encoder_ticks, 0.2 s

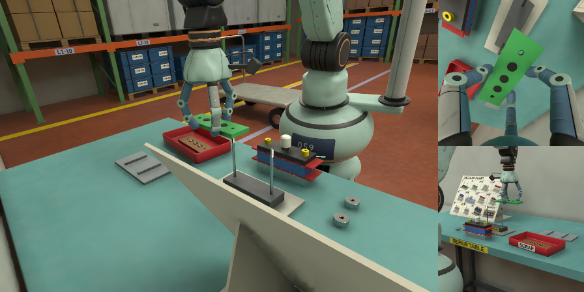R joints 11 18 92 1 59 2, 483 -98 169, 0 -1 -100, 97 -23 1, 59, tips 0 -43 147, 30 18 146, -30 18 146. Torso joints 227. Base. Camera 898 211 357, -74 -52 -42, -55 83 -7
2175,2257,3100,2063,2722,2067,59,0,-43,147,30,18,146,-30,18,146,227,0,0,2048

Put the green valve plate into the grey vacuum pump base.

2113,2239,3126,2055,2715,2131,44,0,-29,144,28,10,144,-28,9,144,227,0,0,2048
